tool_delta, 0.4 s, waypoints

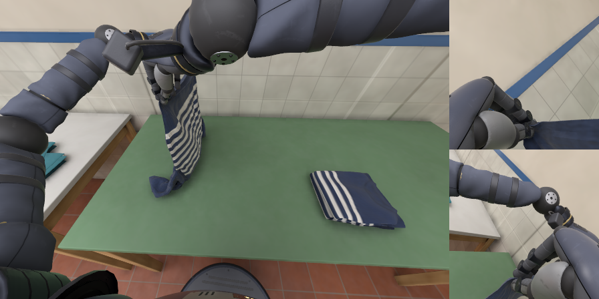R -140 156 319, -31 91 28, -66 -41 63, 0, tips 15 39 126, 20 54 127, 7 52 127, -13 47 122, -27 49 109. L -126 158 601, 53 73 43, -57 68 -46, 0, tips 14 -46 125, 22 -51 126, 4 -53 127, -12 -47 122, -27 -49 109. Head 7 46. Camera 521, 0 72 70, 100 0 0

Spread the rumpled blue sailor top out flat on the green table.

R473447524501500500500t504537482i500478491m499487493r500500500l500500500 L533506555502498498501t505467483i496519491m501513493r500500500l500500500
